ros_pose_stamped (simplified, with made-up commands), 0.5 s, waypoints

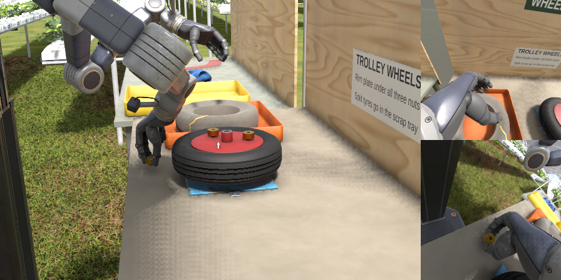R 265 16 30, 0 0 -100, -53 85 0, 19, tips 16 29 124, 24 63 125, 5 63 125, -9 41 57, -21 41 53. L 460 311 241, 23 -64 -73, -96 -27 -6, 65, tips 15 -7 124, 21 -87 125, 4 -87 126, -13 -87 122, -28 -89 109. Base. Camera 290 -1253 457, 9 95 -29, 99 -11 -3
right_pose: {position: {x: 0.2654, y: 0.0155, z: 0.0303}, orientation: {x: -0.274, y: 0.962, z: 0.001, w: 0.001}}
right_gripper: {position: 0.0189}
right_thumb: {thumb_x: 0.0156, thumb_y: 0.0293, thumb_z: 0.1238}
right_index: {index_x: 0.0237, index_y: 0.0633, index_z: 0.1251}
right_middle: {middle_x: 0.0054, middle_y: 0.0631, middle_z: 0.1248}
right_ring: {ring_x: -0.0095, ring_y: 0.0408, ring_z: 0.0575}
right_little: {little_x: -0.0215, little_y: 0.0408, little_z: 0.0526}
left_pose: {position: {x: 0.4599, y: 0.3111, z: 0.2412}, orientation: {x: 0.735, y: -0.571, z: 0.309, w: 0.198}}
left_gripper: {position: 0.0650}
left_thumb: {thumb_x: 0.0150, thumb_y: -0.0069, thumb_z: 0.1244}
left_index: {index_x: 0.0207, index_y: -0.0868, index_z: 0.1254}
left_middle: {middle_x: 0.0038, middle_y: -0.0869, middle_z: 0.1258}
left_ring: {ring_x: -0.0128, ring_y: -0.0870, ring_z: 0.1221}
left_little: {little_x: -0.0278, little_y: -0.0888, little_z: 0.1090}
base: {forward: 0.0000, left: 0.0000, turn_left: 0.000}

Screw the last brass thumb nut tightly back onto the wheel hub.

right_pose: {position: {x: 0.2842, y: 0.0015, z: 0.1301}, orientation: {x: -0.468, y: 0.884, z: -0.003, w: 0.002}}
right_gripper: {position: 0.0040}
right_thumb: {thumb_x: 0.0176, thumb_y: 0.0583, thumb_z: 0.1128}
right_index: {index_x: 0.0212, index_y: 0.0477, index_z: 0.1195}
right_middle: {middle_x: 0.0053, middle_y: 0.0492, middle_z: 0.1189}
right_ring: {ring_x: -0.0101, ring_y: 0.0434, ring_z: 0.0556}
right_little: {little_x: -0.0214, little_y: 0.0418, little_z: 0.0506}
left_pose: {position: {x: 0.4598, y: 0.3112, z: 0.2414}, orientation: {x: 0.735, y: -0.571, z: 0.309, w: 0.197}}
left_gripper: {position: 0.0648}
left_thumb: {thumb_x: 0.0151, thumb_y: -0.0066, thumb_z: 0.1244}
left_index: {index_x: 0.0206, index_y: -0.0875, index_z: 0.1254}
left_middle: {middle_x: 0.0037, middle_y: -0.0875, middle_z: 0.1258}
left_ring: {ring_x: -0.0128, ring_y: -0.0868, ring_z: 0.1221}
base: {forward: 0.0000, left: 0.0001, turn_left: 0.000}
